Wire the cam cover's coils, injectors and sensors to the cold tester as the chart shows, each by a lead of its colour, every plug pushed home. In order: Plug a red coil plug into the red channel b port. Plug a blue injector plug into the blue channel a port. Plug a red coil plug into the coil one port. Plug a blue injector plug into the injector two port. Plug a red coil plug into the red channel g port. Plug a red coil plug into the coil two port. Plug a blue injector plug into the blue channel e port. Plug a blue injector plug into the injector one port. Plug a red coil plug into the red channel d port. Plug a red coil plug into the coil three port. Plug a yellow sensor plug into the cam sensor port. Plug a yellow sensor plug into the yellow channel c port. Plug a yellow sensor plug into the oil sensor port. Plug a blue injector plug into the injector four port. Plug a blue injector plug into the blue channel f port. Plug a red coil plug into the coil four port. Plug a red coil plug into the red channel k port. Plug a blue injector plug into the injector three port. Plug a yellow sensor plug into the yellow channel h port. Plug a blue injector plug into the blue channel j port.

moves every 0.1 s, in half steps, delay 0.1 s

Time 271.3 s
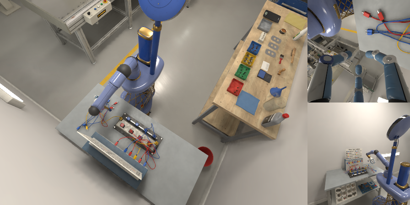C567 R416778369495575566413530460040t500472647i524514646m476514646e466703387

R480568518505472452500
R490574510503472452500
R498576506501474452500
R500574506499476454500
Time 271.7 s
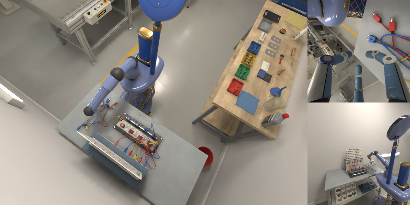C567 R411792374508571570441559446040t500472647i524514646m476514646e454710383

R500570508497478456500
R502558510496482464500
R502548510496486474500
R504544510498492484500
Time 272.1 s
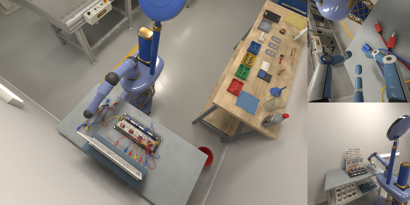C567 R411807376519568571472573438040t500472647i524514646m476514646e445719380

R504540510498496492500
R502526506
hold
hold
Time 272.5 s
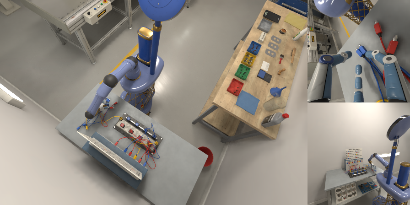C567 R412815377521567571481574436040t500472647i524514646m476514646e442723379

R500498500500500500500
R500500506498500500500
R494502526488500500500e504470516
R487504546476498498500
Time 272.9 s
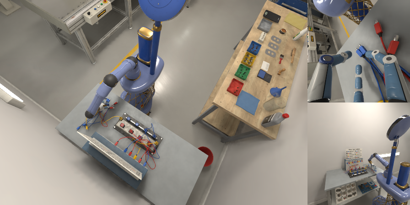C567 R412815378521568570481573435040t500472647i524514646m476514646e442722379

R487500550472498498500
R489498544474498500500
R494506526484500500500
R498516512494500500500
